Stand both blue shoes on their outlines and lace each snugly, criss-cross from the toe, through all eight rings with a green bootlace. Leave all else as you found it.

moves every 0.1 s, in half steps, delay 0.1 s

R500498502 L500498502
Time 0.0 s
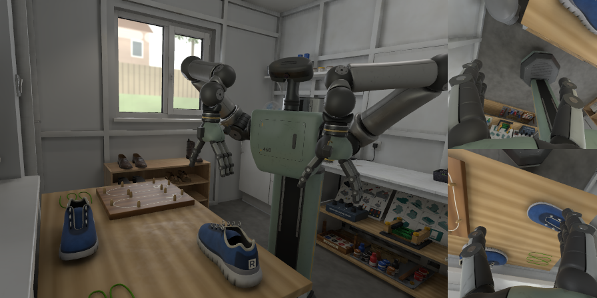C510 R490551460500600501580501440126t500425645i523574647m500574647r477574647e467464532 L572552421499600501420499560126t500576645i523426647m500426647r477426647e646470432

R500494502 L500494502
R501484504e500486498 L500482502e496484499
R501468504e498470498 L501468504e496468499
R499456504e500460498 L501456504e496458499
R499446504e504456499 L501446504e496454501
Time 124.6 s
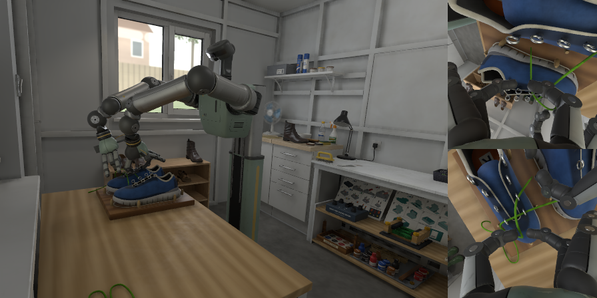C510 R390577533537593505517498402009t500486629i523600632m500512630r477603628e407482595 L412575531505588547428536441016t500518629i523398629m500484631r477398629e480479486

Rm500495500
Rt500504500m500495500
Rt500504500m500495500
Rm500495500
Rt500504500m500495500
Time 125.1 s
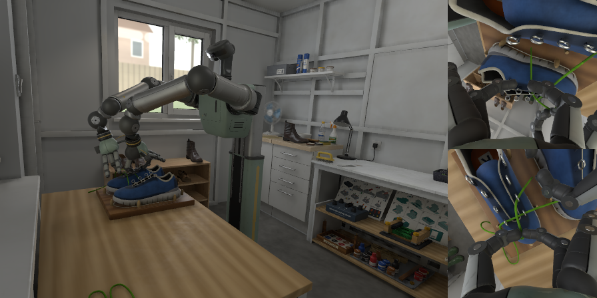C510 R390577533537593504517498402000t500490629i523599632m500506631r477603629e407482596 L412575531505588547428536441016t500518629i523398629m500484631r477398629e480479486

Rt500504500m500494500
Rt500505499
Rt500503498m500495497r500499501
Rt500507495i500500499m500489492r500495504
Rt500511492i500497502m500484488r500494505
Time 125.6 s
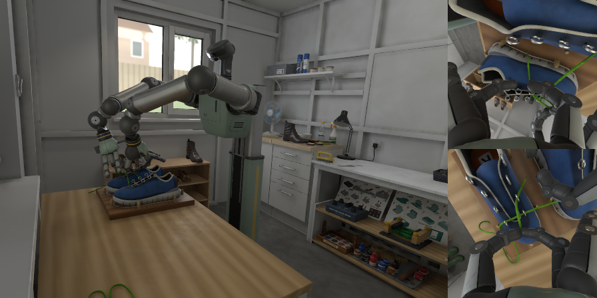C510 R390577533537593505517498402000t500491631i523599632m500505633r477602630e407482596 L412575531505588547428536441016t500518629i523398629m500484631r477398629e480479486

Ri500494504m500483488r500494505
Ri500495504r500494505
Ri500497502r500494505
Ri500499501r500493505
Rr500493504
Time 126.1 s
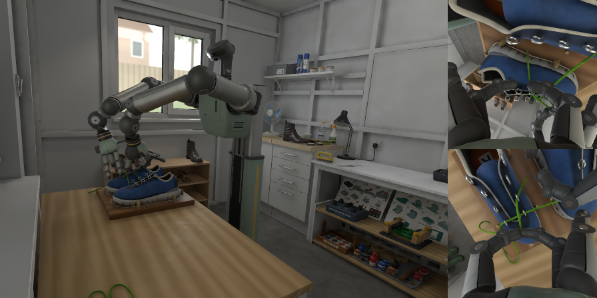C510 R390577533537593505517498402000t500491630i523590639m500505632r477593637e407482596 L412575531505588547428536441016t500518629i523398629m500484631r477398629e480479486

Ri500498501r500493504
Ri500499501r500493504
Rr500493504
Ri500498501r500493504
R501498506i500499501r500494503
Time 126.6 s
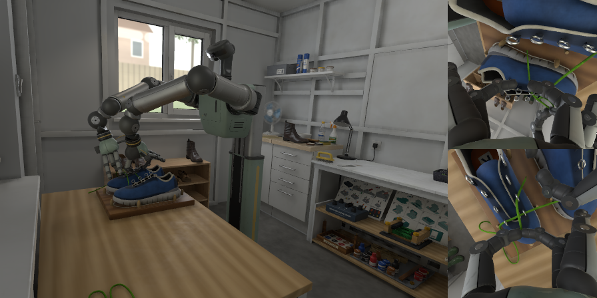C510 R390577533537593505517498402000t500491630i523589640m500505632r477583643e407482596 L412575531505588547428536441016t500518629i523398629m500484631r477398629e480479486

hold
Ri500498501r500497501
Ri500499500
hold
R503498506500502498500i500498501
R503496508500508498500i500496502
R504494513499518496500i500495503
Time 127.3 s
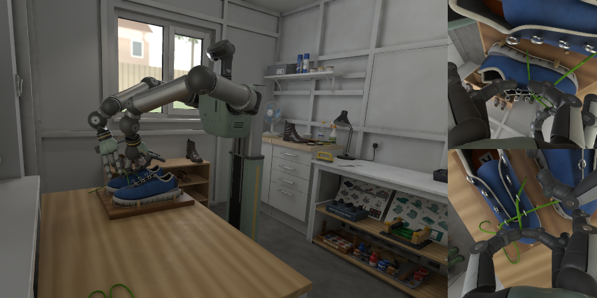C510 R390577533537593504516498401000t500491630i523586642m500505632r477578645e405482597 L412575531505588547428536441016t500518629i523398629m500484631r477398629e480479486

R504494520499530492500
R504498524498536490500i500497501
R506498523498536490500i500499500
R506496521498536490500i500499500
R506496521498538490500i500498501e459512566
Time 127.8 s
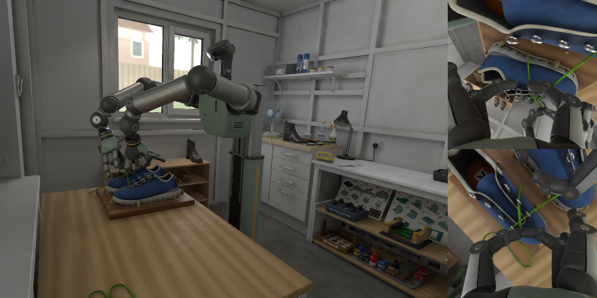C510 R391576538543590491487497401000t500491630i523581644m500505632r477578645e393483612 L412575531505588547428536441016t500518629i523398629m500484631r477398629e480479486

R506498521498538490500i500497501
R506496521499536492500
R506496521498538490500
R508498521498538490500
R506500521498536490500
